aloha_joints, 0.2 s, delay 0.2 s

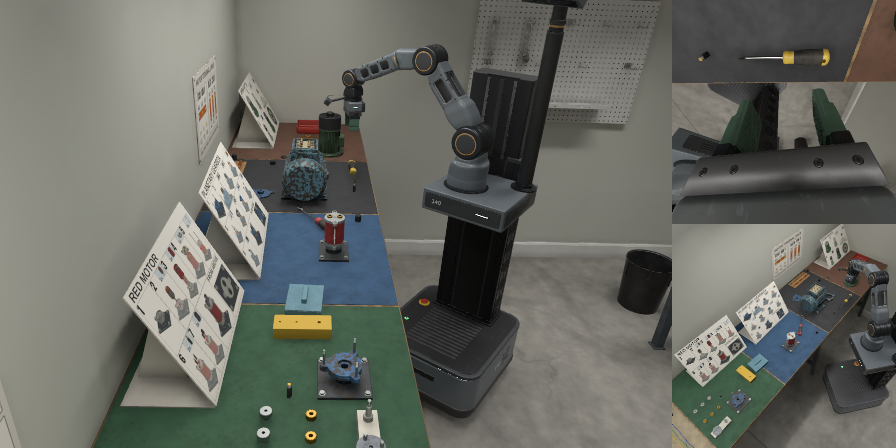R joints 91 32 83 0 64 130, 53 -518 213, -1 0 -100, -65 -76 1, 59. Torso joints 506. Base. Camera 1794 712 840, -72 -53 -45, -61 79 4
[1.583, 0.567, 1.449, -0.007, 1.123, 2.271, 0.62, 0.506, 0.000, 0.000, 0.000]

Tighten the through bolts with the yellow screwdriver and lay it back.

[1.582, 0.566, 1.450, -0.008, 1.123, 2.272, 0.62, 0.506, 0.034, -0.002, -0.130]
